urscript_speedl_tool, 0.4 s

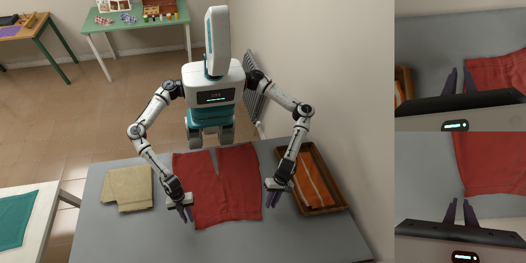R -90 1062 196, 22 88 -42, 97 -19 13, 20. L 340 1061 263, -15 88 -45, -98 -18 -3, 20. Base. Camera 1143, -3 82 58, 100 4 0

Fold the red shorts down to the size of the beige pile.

speedl(in_tool([0.014, 0.103, 0.013, 0.07, 0.08, -0.02]), a=5) # right
rq_move(168) # right
speedl(in_tool([-0.156, 0.109, -0.080, 0.09, -0.31, -0.07]), a=5) # left
rq_move(156) # left
set_base([0.000, 0.000, 0.000])
